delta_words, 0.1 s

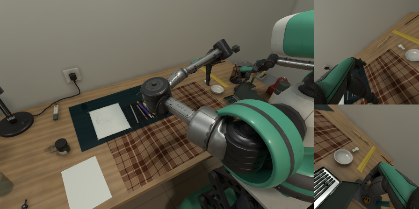R 535 663 918, 0 100 -1, -55 1 83, 0, tips 15 36 124, 17 52 126, 7 44 67, -10 41 59, -21 40 53. L 223 511 749, 0 100 0, 48 0 -88, 96, tips 15 12 123, 21 -106 124, 4 -106 125, -13 -107 122, -28 -104 102. Base. Camera 738, 1 68 73, 100 -1 0

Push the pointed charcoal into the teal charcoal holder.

R up 19 tipaway 0t501508498i501492497m500500497r500501498l500500499 L right 0 B500500500
